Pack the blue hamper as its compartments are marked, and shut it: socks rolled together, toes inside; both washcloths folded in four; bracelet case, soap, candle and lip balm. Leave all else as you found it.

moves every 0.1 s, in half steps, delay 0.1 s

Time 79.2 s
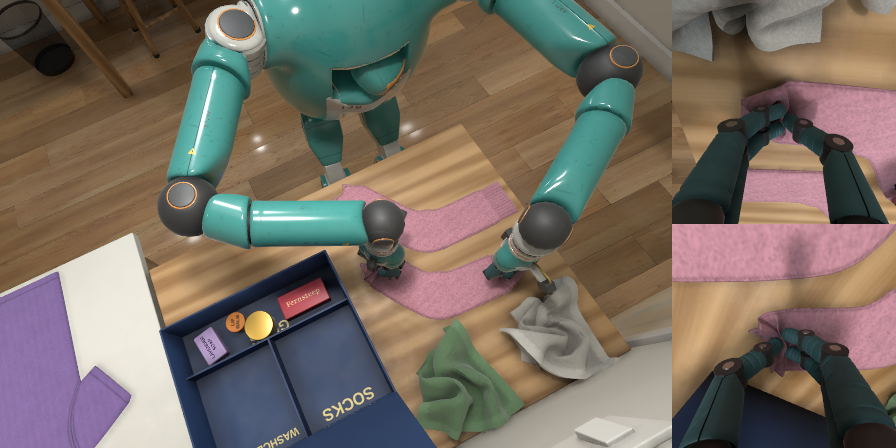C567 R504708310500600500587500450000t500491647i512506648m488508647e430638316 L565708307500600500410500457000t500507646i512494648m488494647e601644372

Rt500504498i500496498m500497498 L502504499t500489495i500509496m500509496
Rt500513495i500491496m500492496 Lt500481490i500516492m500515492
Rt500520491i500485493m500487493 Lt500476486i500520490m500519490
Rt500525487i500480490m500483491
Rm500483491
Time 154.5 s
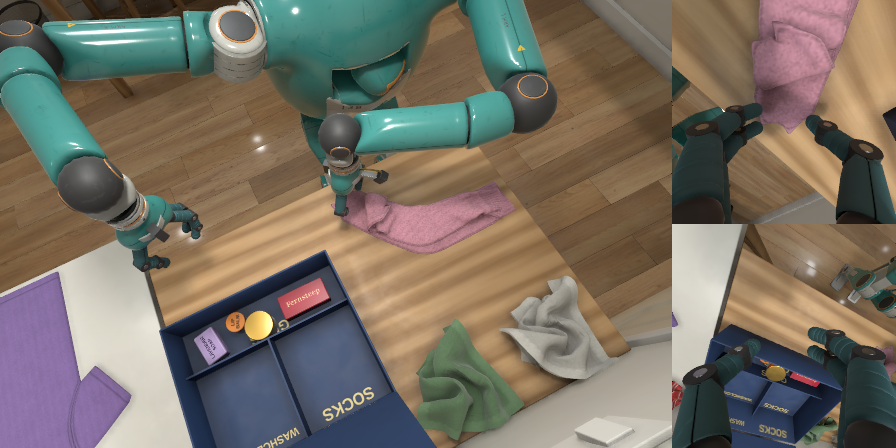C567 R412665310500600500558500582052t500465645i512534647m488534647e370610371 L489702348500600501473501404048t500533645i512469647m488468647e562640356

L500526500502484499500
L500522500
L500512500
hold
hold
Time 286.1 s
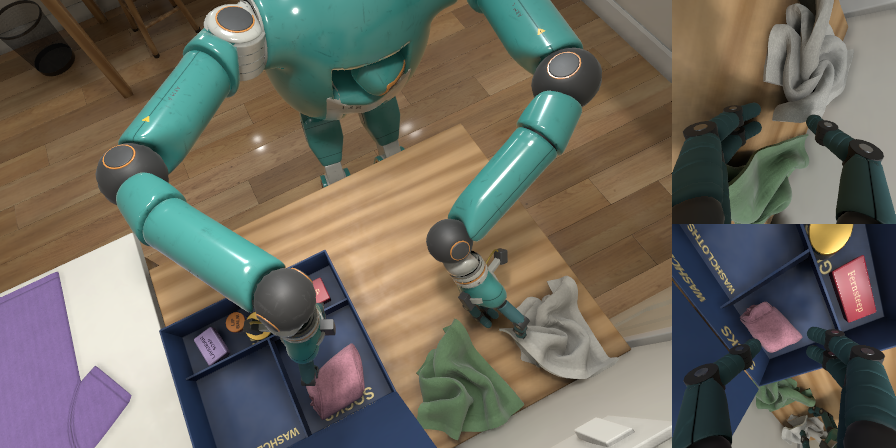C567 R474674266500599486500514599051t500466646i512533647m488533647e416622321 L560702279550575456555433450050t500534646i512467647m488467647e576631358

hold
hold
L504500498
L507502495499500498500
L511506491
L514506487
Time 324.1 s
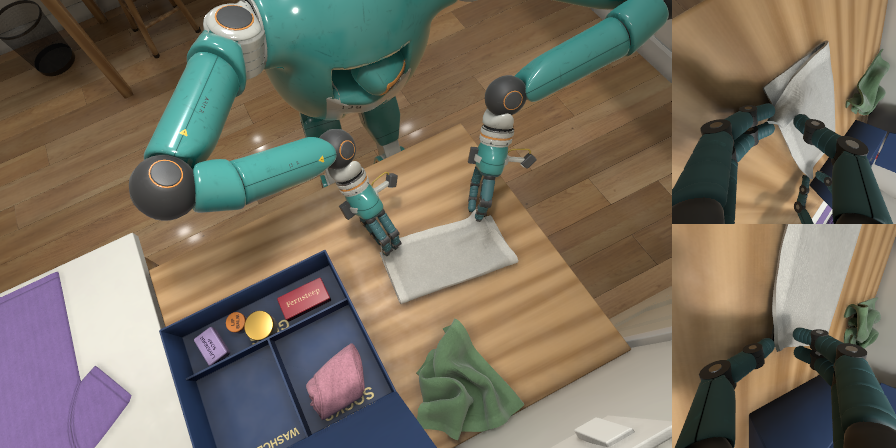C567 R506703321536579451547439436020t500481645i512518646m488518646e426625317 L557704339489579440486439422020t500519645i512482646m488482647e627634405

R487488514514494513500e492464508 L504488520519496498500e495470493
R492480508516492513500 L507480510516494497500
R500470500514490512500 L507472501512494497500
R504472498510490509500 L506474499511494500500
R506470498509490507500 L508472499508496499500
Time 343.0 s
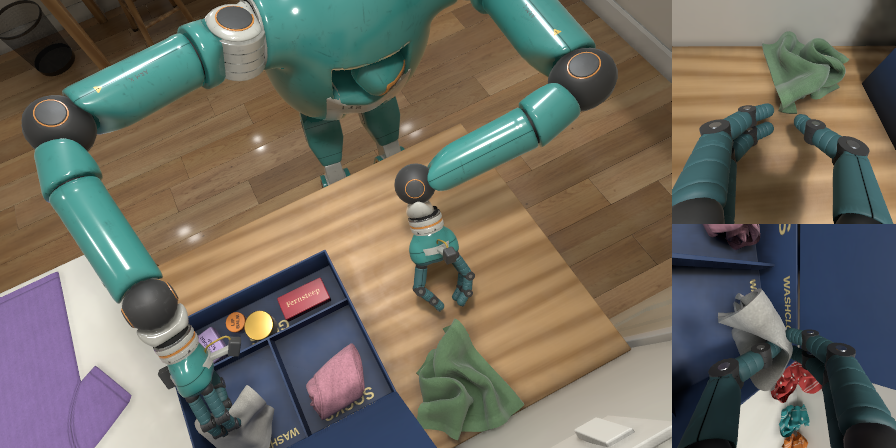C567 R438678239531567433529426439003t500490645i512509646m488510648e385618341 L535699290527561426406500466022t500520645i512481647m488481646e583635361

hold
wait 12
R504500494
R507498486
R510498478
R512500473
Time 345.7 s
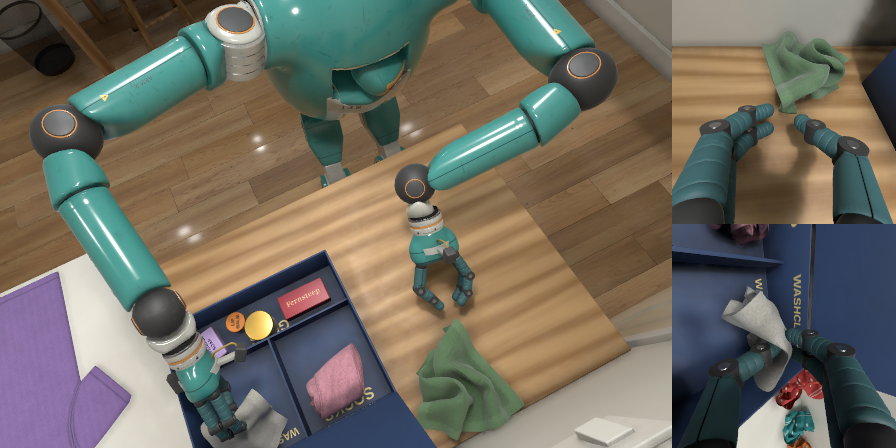C567 R438684238531569434530427438003t500490645i512509646m488510647e387620339 L535699290527561426406500466022t500520645i512481647m488481646e583635361

R487510530505500502500
R488512527508500503500
R488514527508500503500
R490516526507500501500
R489514520505502502500
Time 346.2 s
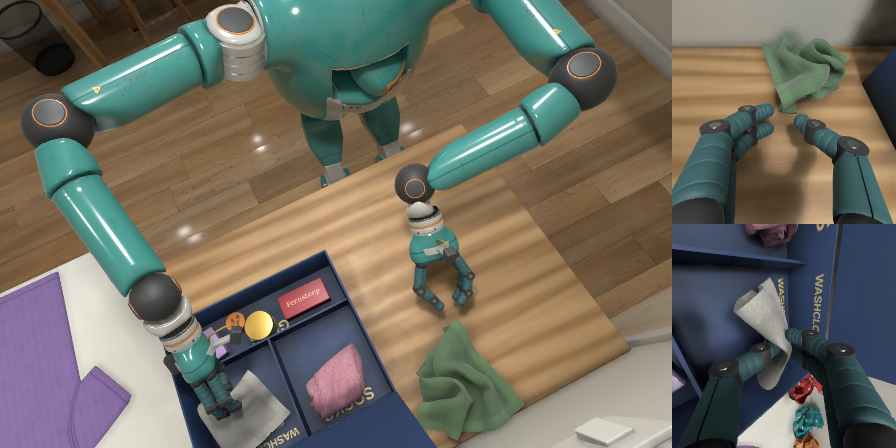C567 R435687246529573438531431435003t500489645i512509646m488510647e383619343 L535699290527561426406500466022t500520645i512481647m488481646e583635361

R493510514
R497506508503500501500
hold
hold
hold
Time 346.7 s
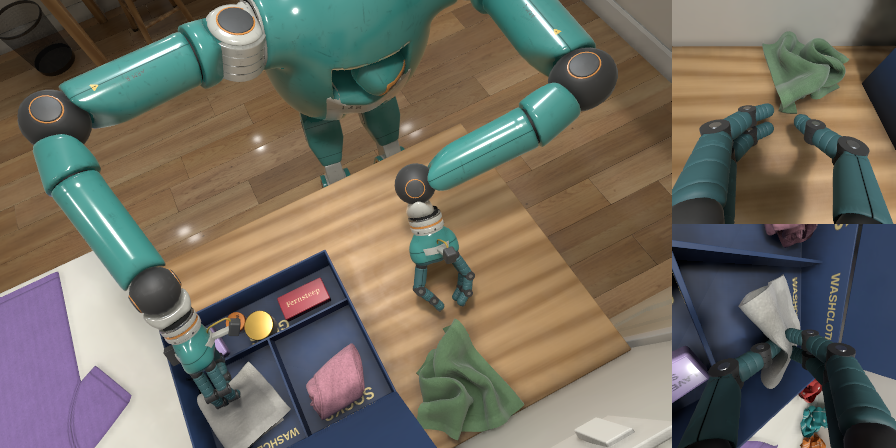C567 R433690250528575440532434432003t500489645i512508646m488510647e382619345 L535699290527561426406500466022t500520645i512481647m488481646e583635361

R500504500503500501500
R500510500505500502500e509494492
R500516500508500503500
R500518500509500505500
R498524501511502506500
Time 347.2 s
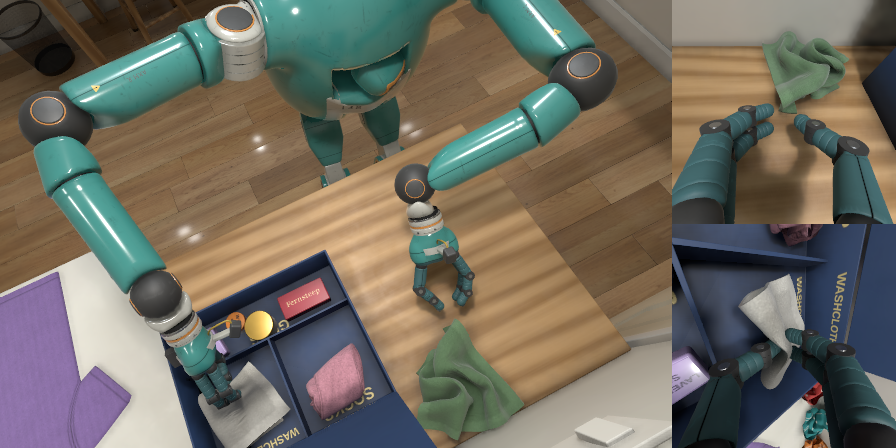C567 R433692250527577442533436430003t500489645i512508646m488510647e383618343 L535699290527561426406500466022t500520645i512481647m488481646e583635361

R499524498514502507500
R501522497514500507500
R503520497514500507500 L500500500
R503518497513500505500
R501512497511500504500
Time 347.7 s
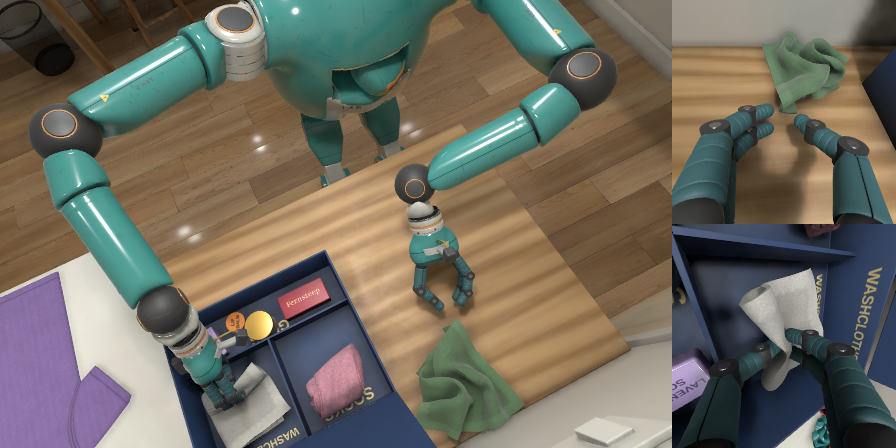C567 R433698250522585452536448423003t500489645i512508646m488510647e388620338 L535699290527561426406500466022t500520645i512481647m488481646e583635361

R499506498
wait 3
Rt500511495i500493497m500491496
Rt500502498i500500499m500499498
Rt500493500i500509500m500507499
Rt500490500i500511500m500510499
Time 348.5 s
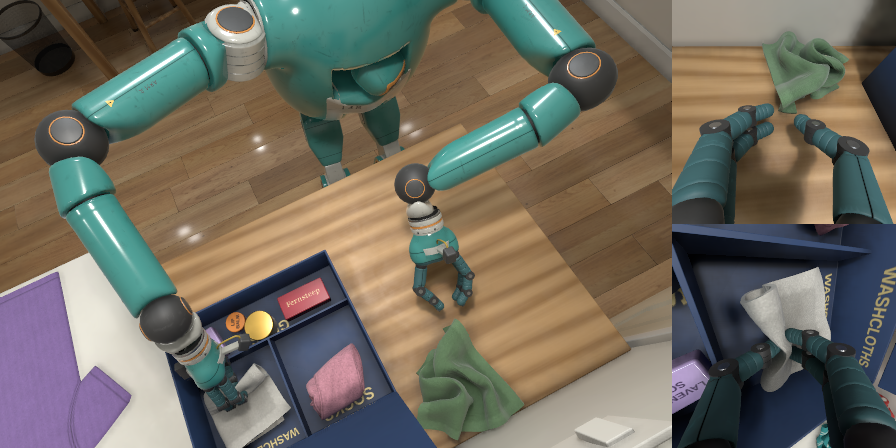C567 R433700249520588456537452421004t500489645i512509646m488510647e390620336 L535699290527561426406500466022t500520645i512481647m488481646e583635361

Rt500490501i500511501m500510500
Ri500507500
Rt500498500i500502500m500503500
hold
R502500499t500501500m500499500
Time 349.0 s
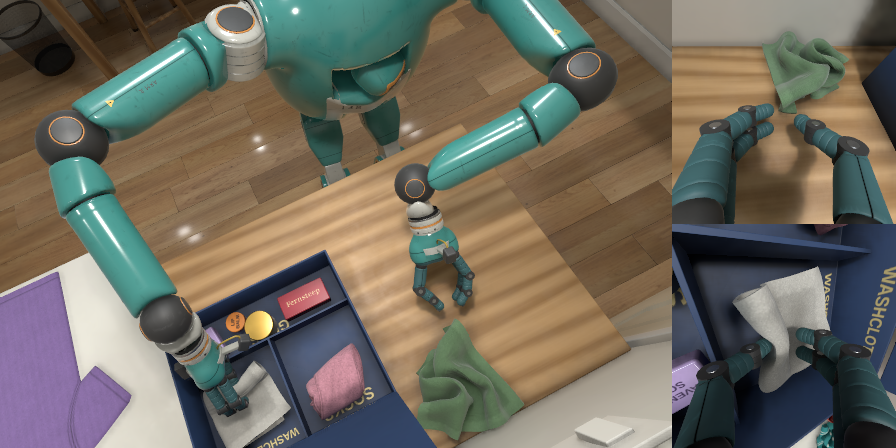C567 R433700249520588456537452421026t500478645i512521646m488521646e390620336 L535699290527561426406500466022t500520645i512481647m488481646e583635361

R501498497
R500496496
R502496495
hold
R501498497
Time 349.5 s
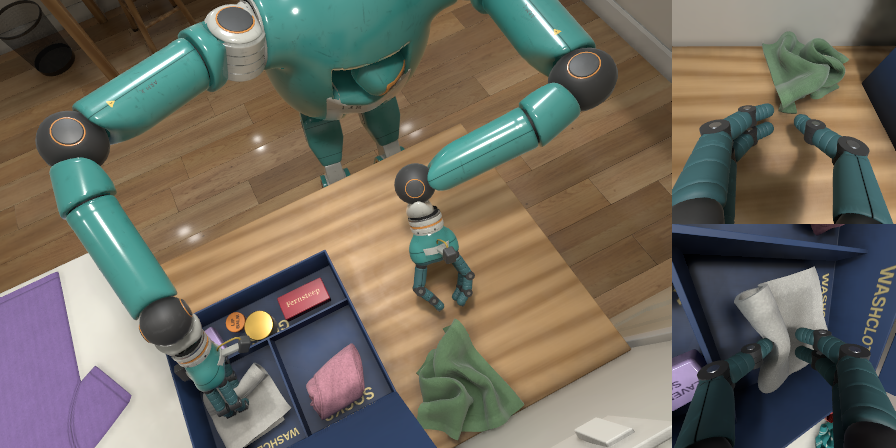C567 R434699248520588456537452421024t500479645i512520646m488520646e390620335 L535699290527561426406500466022t500520645i512481647m488481646e583635361

R501498497
hold
hold
hold
R498494505497500499500
R496488511495500498500
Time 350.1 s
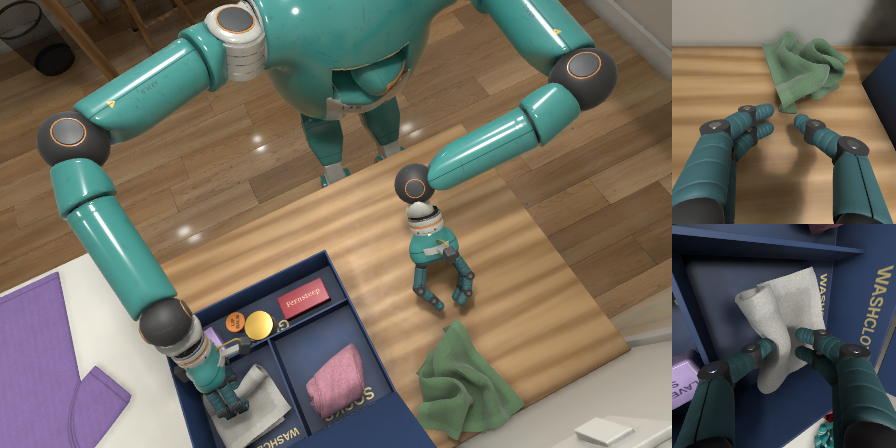C567 R434699248520588456537452421024t500479646i512520646m488520646e391620335 L535699290527561426406500466022t500520645i512481647m488481646e583635361

R490482517492500497500
R489480524494500496500
R489476524
R491472519
R493470514503500501500
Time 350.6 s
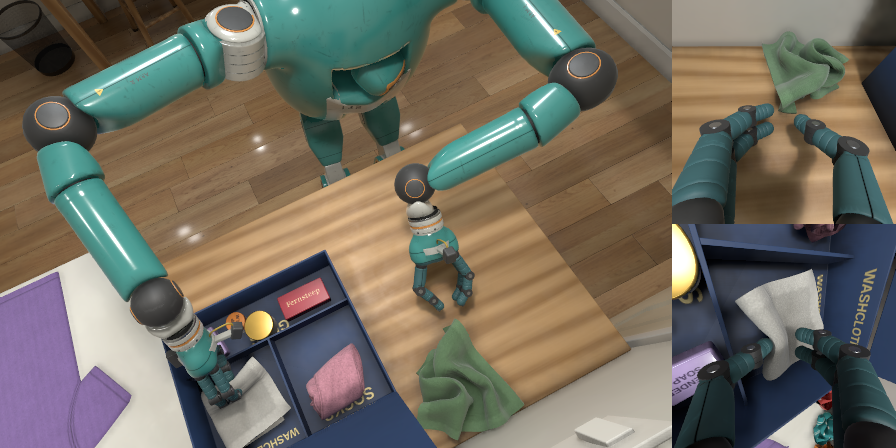C567 R432694253522585452536447423024t500479646i512520646m488520646e384618342 L535699290527561426406500466022t500520645i512481647m488481646e583635361

R496468511506498504500
R500466504509498505500
R502464499509496505500
R506466498511496504500
R509466496511496504500
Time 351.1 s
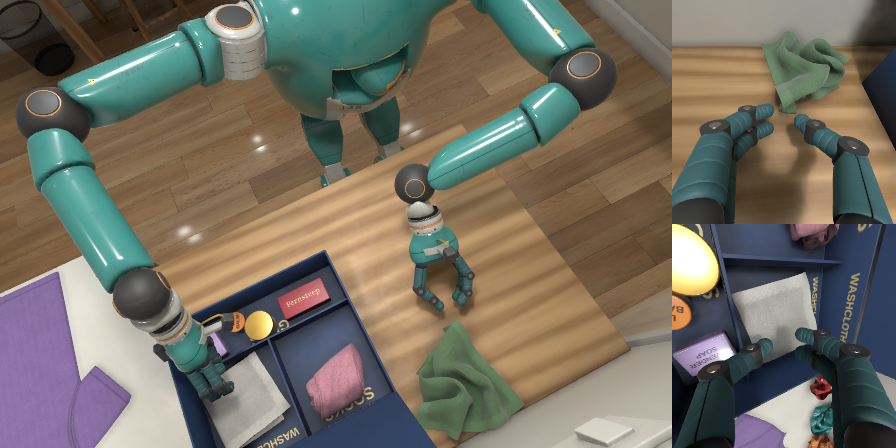C567 R431685255520588457539452421024t500479646i512520646m488520646e383616344 L535699290527561426406500466022t500520645i512481647m488481646e583635361

R512468493509494507500
R515468489509494507500
R517470488511496504500e528486479
R519472488509496505500
R517478488506496504500
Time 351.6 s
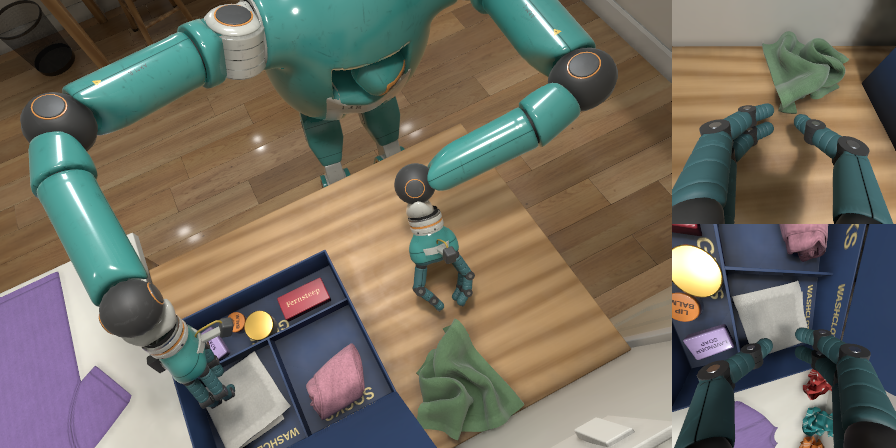C567 R434676253518593467544462419024t500479646i512520646m488520646e389614339 L535699290527561426406500466022t500520645i512481647m488481646e583635361

R512486493505498502500
hold
R502498499
hold
hold
R502496506t500495500i500505500m500505500 L503500501500506500500t500509500i500491500m500491500
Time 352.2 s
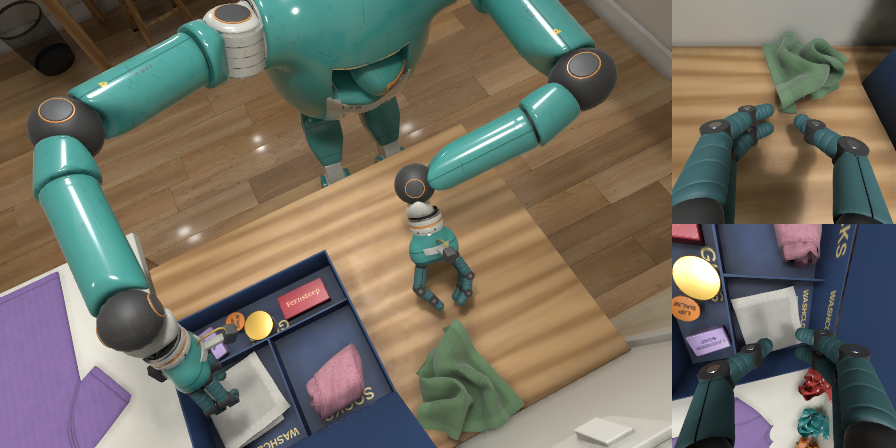C567 R437672252517594471547466418024t500479646i512520646m488520646e393613335 L535699290527561426406500466022t500520645i512481647m488481646e583635361

R506492513502498499500 L507500501500512500500t500512500i500488500m500488500
R511486521503498497500 L512500502503518501500i500490500m500490500
R515482529502500495500 L513500499504524500500
R515480530502500495500 L513500494502528499500
R515482530502500495500 L511500491502528499500
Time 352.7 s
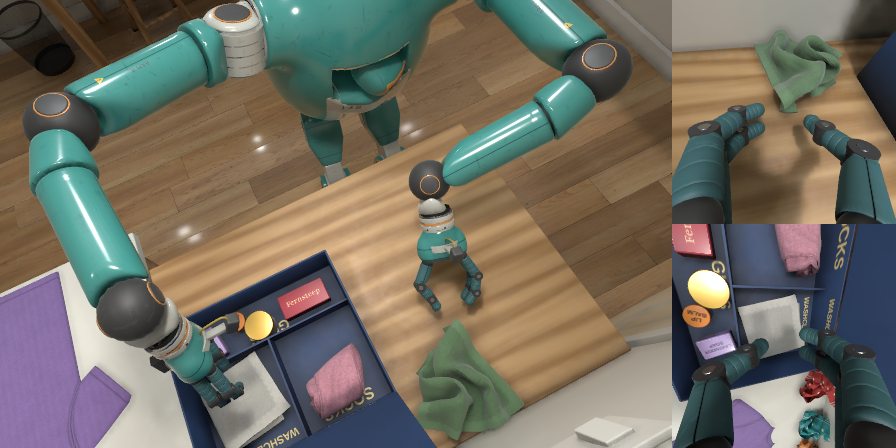C567 R439670256519594472546466418034t500474646i512525646m488524647e391612337 L537699290516563424402500479044t500531645i512470647m488470647e590633364

R515482530504500494500 L512502488504526500500
R515482530 L511500484503526501500
R515482530503498497500 L510502483503528501500
R515482530504498494500 L508506479504528500500
R515480530504500494500 L502516469504526500500
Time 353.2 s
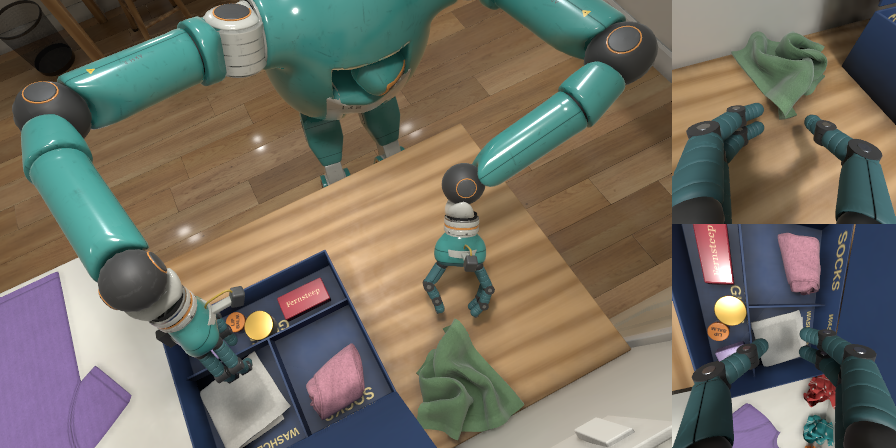C567 R443664265523594474545466418034t500474646i512525646m488525647e388611341 L539699287496565424400500505045t500532645i512470647m488470647e598631369

R515482529504500494500 L495528459503524501500e488500492
R512486523 L494530461502520499500e482502488
R509490516 L494520470502514499500
R504494509502500499500 L496510485500508500500
hold
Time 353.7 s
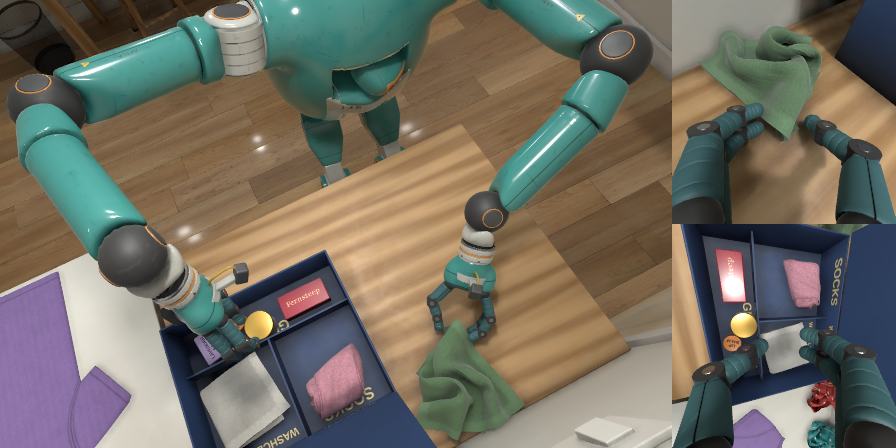C567 R447660272527593476544466417034t500474646i512525646m488525647e385610344 L538705277481567428403500525045t500532645i512470647m488470647e595631367

L502502499
hold
Lt500496500i500504500m500504500
Lt500495500i500505500m500505500
Li500505500m500505500
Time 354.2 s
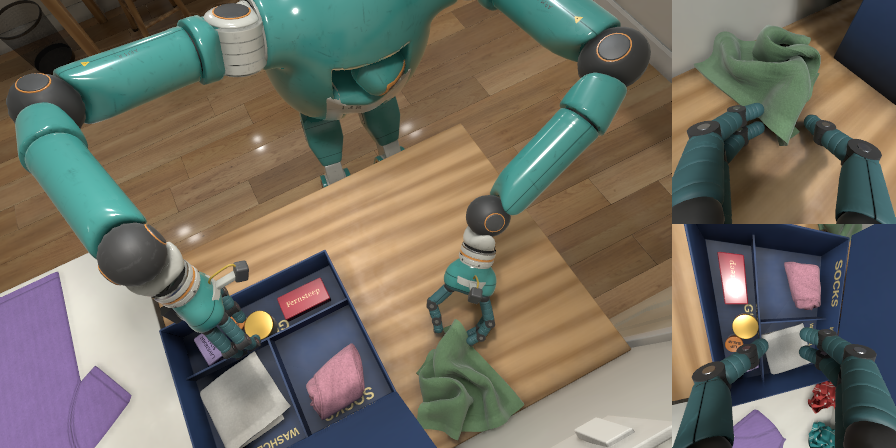C567 R447660272527593477544466417034t500474646i512525646m488525647e385610344 L538706277480566428404500526042t500530645i512471647m488471647e595632367

Lt500495500i500505500m500505500
Lt500495500i500505500m500505500
Lt500495500i500505500m500505500
Lt500495500i500505500m500505500
Lt500495500i500505500m500505500
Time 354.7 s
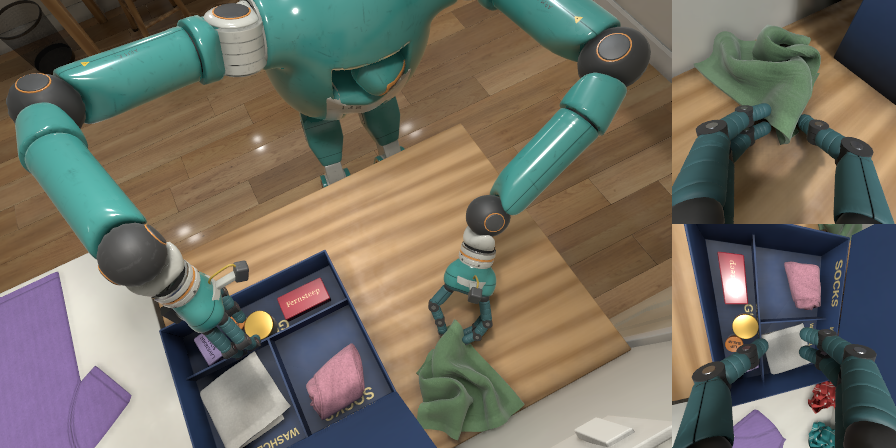C567 R447660272527593477544466417034t500474646i512525646m488525647e385610344 L538706277480567428404500526027t500523645i512479647m488479647e595632367

Lt500495500i500505500m500505500
Lt500495500i500505500m500505500
Lt500495500i500505500m500505500
Lt500495500i500505500m500505500
Lt500495500i500505500m500505500
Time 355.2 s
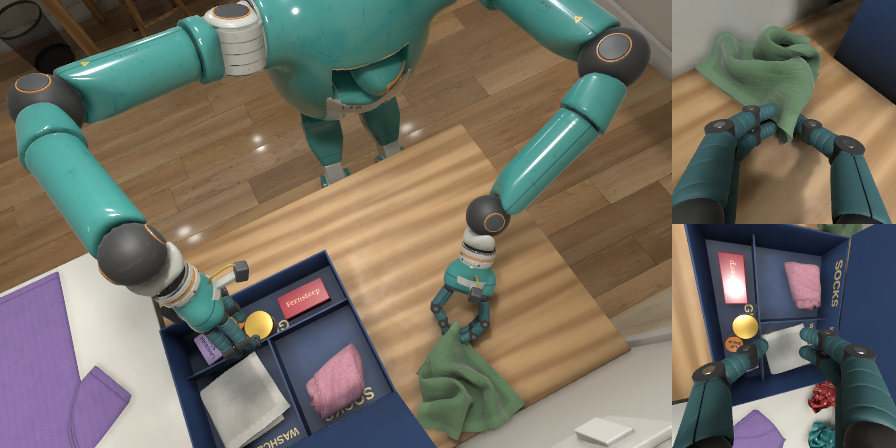C567 R447660272527593477544466417034t500474646i512525646m488525647e385610344 L538706277480567428404500526013t500515645i512485647m488485647e595632367

Lt500495500i500505500m500505500
Lt500495500i500506500m500505500
Lt500495500i500506500m500505500
Lt500495500i500506500m500505500
Lt500494500i500507499m500506500
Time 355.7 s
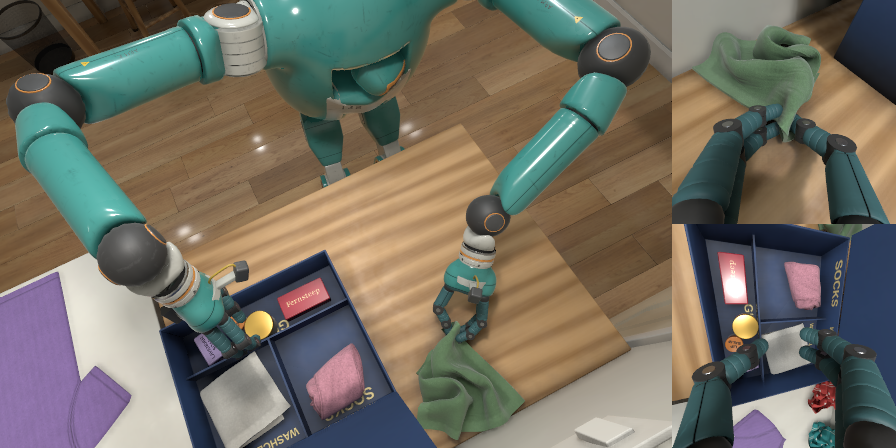C567 R447660272527593477544466417034t500474646i512525646m488525647e385610344 L538706277480566428404500526001t500510646i512491648m488492647e595632367

Lt500495499i500508498m500506499
Lt500498499i500505498m500507499
Lt500493497i500508497m500505498
Lt500489496i500510496m500507497
Lt500486494i500512495m500509495
hold
hold
Lm500508496
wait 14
R507498510501500497500 L502486504502496499500
R511496521504500494500 L501470508504492500500
R516494532506502493500 L504452514506488499500
